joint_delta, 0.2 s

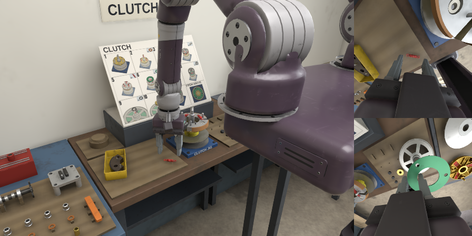R joints 11 37 33 86 0 24 2, 452 -264 152, 0 0 -100, -22 -97 0, 29. L joints -8 48 40 83 -1 9 -36, 415 138 54, 0 0 -100, -71 -70 0, 52. Torso joints 799. Base. Camera -197 532 532, 74 -51 -44, -57 -82 -1

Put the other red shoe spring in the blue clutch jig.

R500500500500498500502471 L500516501488499495501500 B500500500
